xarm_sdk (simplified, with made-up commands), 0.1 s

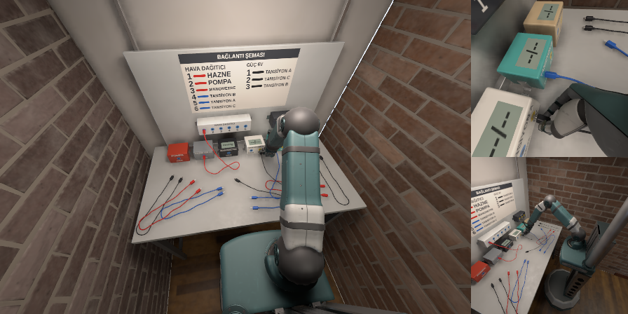R 672 -86 44, 57 49 -66, -7 -78 -63, 2, tips 15 35 125, 16 58 126, 7 46 62. Base. Head -7 50. Camera 16 164 811, 64 -8 -77, -12 -99 0
arm.set_servo_cartesian([671.8, -85.7, 44.0, -136.6, -24.0, -26.0])
arm.set_gripper_position(19)
arm.move_thumb(15.0, 34.9, 125.0)
arm.move_index(16.2, 58.4, 126.1)
arm.move_middle(6.5, 45.6, 62.0)
base.move(0.0, 0.0, 0.0)
head.move(-6.8, 50.1)

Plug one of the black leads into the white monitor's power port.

arm.set_servo_cartesian([674.4, -85.8, 42.9, -137.6, -23.0, -24.3])
arm.set_gripper_position(0)
arm.move_thumb(15.5, 48.6, 120.7)
arm.move_index(18.3, 44.1, 121.0)
arm.move_middle(6.5, 45.6, 61.9)
